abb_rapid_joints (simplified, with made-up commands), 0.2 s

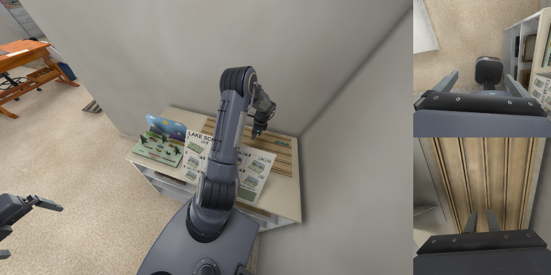R joints 63 28 -40 90 27 50 57, 50 -661 938, 0 0 -100, 21 -98 0, 22. L joints -30 16 -12 96 -16 76 23, 420 149 1153, 0 0 -100, 0 -100 0, 110. Torso joints 581. Base. Head -58 52. Camera 12 -66 1588, 33 -52 -79, -85 -53 0
T_ROB_R: MoveAbsJ [63.0,28.2,-40.2,89.9,26.6,50.1,57.2], v10, fine, tool0;
T_ROB_R: g_MoveTo 22.1;
T_ROB_L: MoveAbsJ [-29.6,16.1,-11.8,95.5,-16.3,75.8,23.1], v10, fine, tool0;
T_ROB_L: g_MoveTo 110.0;
Set_torso [581.1];
Set_base [0.0,0.0,0.0];
Set_head [-57.9,51.6];

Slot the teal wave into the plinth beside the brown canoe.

T_ROB_R: MoveAbsJ [72.2,32.5,-38.1,83.9,30.3,52.6,50.3], v300, fine, tool0;
T_ROB_L: MoveAbsJ [-29.7,16.0,-11.8,95.5,-16.3,75.8,23.1], v10, fine, tool0;
